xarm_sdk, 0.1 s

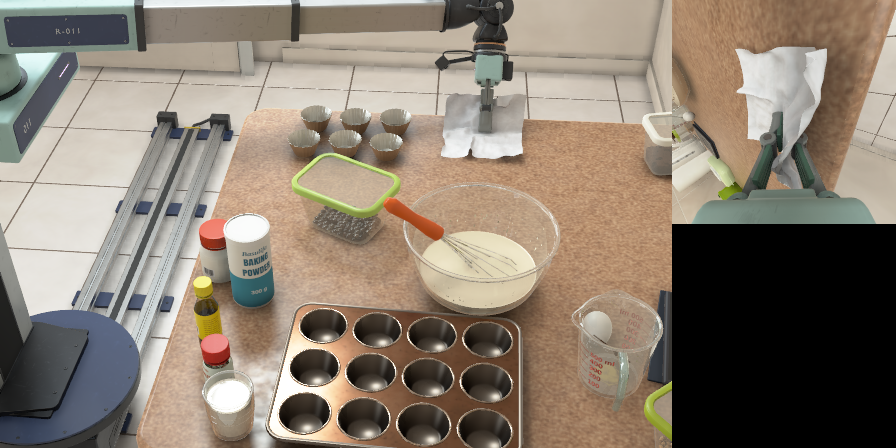R 1002 132 920, 0 -60 -80, 0 80 -60, 2. Base. Camera 933 -1505 1988, -11 77 -63, 99 12 -3
arm.set_servo_cartesian([1002.1, 131.9, 920.2, -143.5, -0.1, 179.9])
arm.set_gripper_position(16)
base.move(0.0, 0.0, 0.0)

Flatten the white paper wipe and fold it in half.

arm.set_servo_cartesian([1001.6, 127.5, 919.3, -154.9, 0.0, 180.0])
arm.set_gripper_position(47)
